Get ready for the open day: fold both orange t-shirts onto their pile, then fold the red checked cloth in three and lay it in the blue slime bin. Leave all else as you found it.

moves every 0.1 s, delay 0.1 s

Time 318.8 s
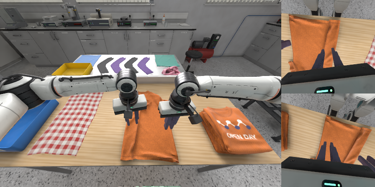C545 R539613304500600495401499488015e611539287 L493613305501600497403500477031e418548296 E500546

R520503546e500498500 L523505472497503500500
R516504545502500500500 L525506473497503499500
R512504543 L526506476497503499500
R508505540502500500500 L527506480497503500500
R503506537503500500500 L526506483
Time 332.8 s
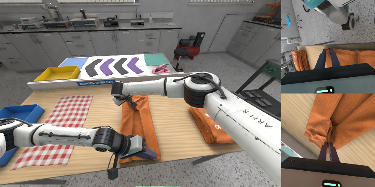C545 R482628358505586551421535449016e546547300 L518632274567574496426567491019e398573275 E500546

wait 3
L499500500
R497501498 L496500500
R494501496500500501500 L493500500
R493501495500500502500 L491500500
R493501495 L491499499
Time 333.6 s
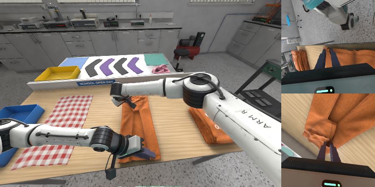C545 R481629357505586551421534449016e545547300 L516632274567574496426567491019e397572274 E500546

R493501496500500502500 L491499499
R493500496 L492499499
R494499496500500501500 L492499499
R494498496500500502500 L493499499
R494497497500500502500 L494498499499499502500
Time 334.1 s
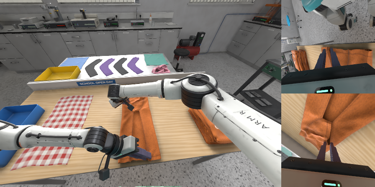C545 R477629354502586550420532449016e544547300 L511631274568574496426567491019e392569271 E500546

R495496497499500503500 L494498499499498504500
R496495497498500503500 L495497499498498505500
R498494498498500502500 L495496500498498505500
R499494497498500502500 L495494500498498505500
R500492497497500503500 L494494500498498505500
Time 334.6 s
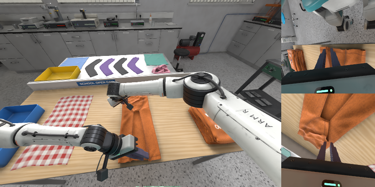C545 R475626353498588548419527448016e545546300 L508629273562578496422561486019e392568272 E500546

R502491496497500503500 L493493501498498505500
R504490496498500503500 L492491502497497505500
R506488496496498502500e514489503 L491490502496493507500
R509488495494497501500 L489489503494489510500
R512488493493496500500 L488489504494487512500
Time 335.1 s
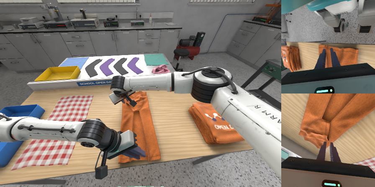C545 R477621351493590542418519445016e551543302 L504625274553585496417550475019e393564275 E500546

R514488492493496500500 L487489504494487512500
R517488490493496501500 L487488504494487511500
R519489486493496501500 L487489504494487511500
R522490483493496500500 L487491504494487512500
R524492480493495500500 L487493503494486512500
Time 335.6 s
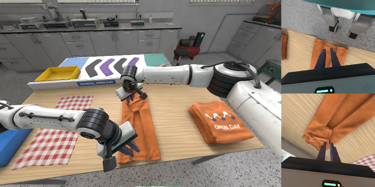C545 R486614344489595530423511437016e563539303 L496619276534594496418528449019e398559282 E500546

R526495475494491499500 L488495502496485509500
R528497471496487498500 L489498502498483507500
R529499468497485497500 L490500501499482507500
R529501465496484497500 L491502500499482507500
R529504462496484497500 L492504499499482506500
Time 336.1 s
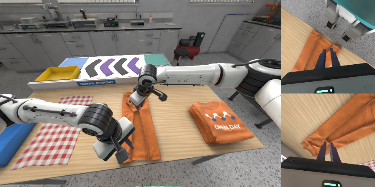C545 R501612329487597520439507421016e582537301 L490617277520598499436512424019e402556286 E500546

R528506461496484497500 L493505498499482506500e508500506
R525507460496484497500 L494505498499482506500
R522508459496484498500e522500490 L495505498499482506500
R517510460498484498500e518499491 L496506496499483504500
R514510461499485498500 L496507495500484502500
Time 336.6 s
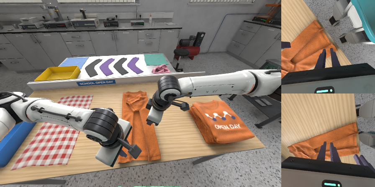C545 R515615307486599510466505406016e598536295 L487619276509600502465505406019e406557289 E500546

R510510462499485498500 L497506495501484501500
R506512463500485498500 L498505496501484501500
R504512463500485498500 L499506496501485501500
R502512464500485499500 L499506495501485501500
R500512464500485499500 L499505494500484500500
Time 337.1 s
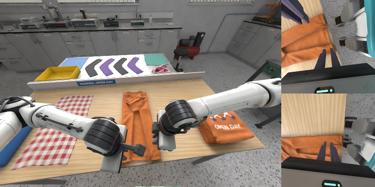C545 R520621287487599507495506400016e602539293 L485623273506600506495506400019e409561288 E500546

R499511467500486499500e490506505 L499505494500485500500
R499507480500491499500 L499503497500491500500
L500501499
hold
L500500500
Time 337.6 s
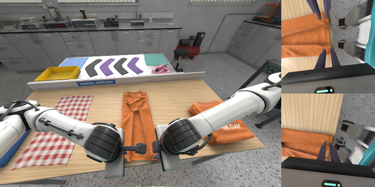C545 R520625275487599505512506401016e598542295 L485624271505600507513506401019e410565287 E500546

R500500500500500500522 L500500500500501501519
R500503500 L500502501
R500505499 L499505501
R500507499 L498508500
R500508499500501500500 L499509500
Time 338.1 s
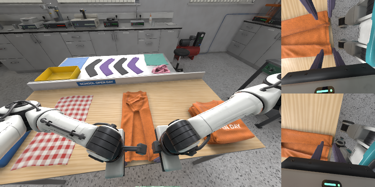C545 R520626275487599505512506401038e598543295 L485626272504600507512506401038e410565287 E500546

R501509499 L500509500
R500510499 L499510500
R500510499 L499510501
R500510500 L500510500
R500510500 L500510500
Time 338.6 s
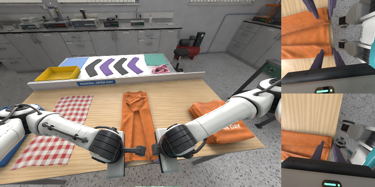C545 R520631275487599505511506401038e598546295 L485631272504600507512506401038e409567286 E500546

R500509500 L500509500
R500507500 L500507500
R500506500 L500506500
hold
L500501500
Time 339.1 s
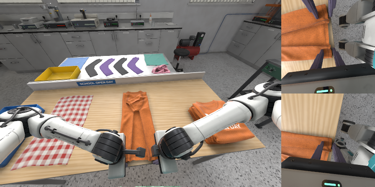C545 R520636275487599505511506401038e598549294 L485636272504600507512506401038e409569284 E500546

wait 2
R500501501
R500502501 L500502500
R500503500
R500504500 L500503500
R500505500
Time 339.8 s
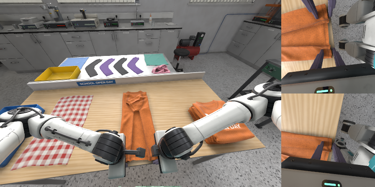C545 R520636275487599505511506401038e598550294 L485636272504600507512506401038e409570284 E500546

R500505500 L500502500500500500500
hold
hold
hold
R500505500498500500495 L500502500500500500495
hold
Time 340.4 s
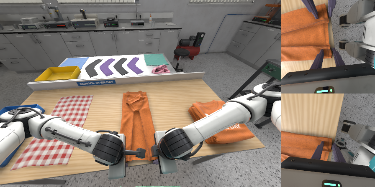C545 R520636275487599506511507401038e597550294 L485636272504600507512507401038e409570284 E500546

R500504500499500500500 L500503500499500500500
hold
L500502500499500500495
hold
L500502499499500500495
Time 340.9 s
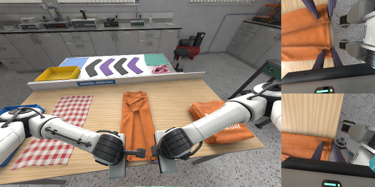C545 R520636275488599505511507401038e597550294 L485636272504600508512507401029e409570284 E500546

hold
R500504499499500500495 L500503499499500500495
hold
R500503498498500500495 L500503499499500500495
R500504498 L500502499
